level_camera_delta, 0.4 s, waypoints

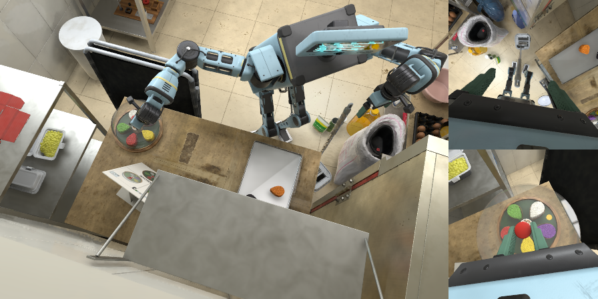R -395 1285 630, -51 81 28, 46 -1 89, 31. L 591 1044 559, 0 100 0, -92 0 -38, 110. Base. Camera 2247, 1 94 35, 100 -1 0

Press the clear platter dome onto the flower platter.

R480517511501503500469 L500500500 B500500500
